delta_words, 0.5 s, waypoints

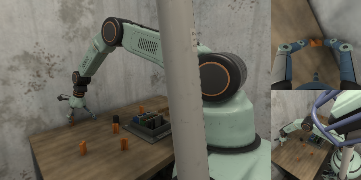R -368 354 868, -34 93 15, 30 -5 95, 102, tips 0 -32 147, 29 17 147, -97 56 127. Base. Camera 397, -1 24 97, 100 6 0

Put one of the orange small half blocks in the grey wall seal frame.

R down 1 close 7t500508500i496498501m500500500 B500500500
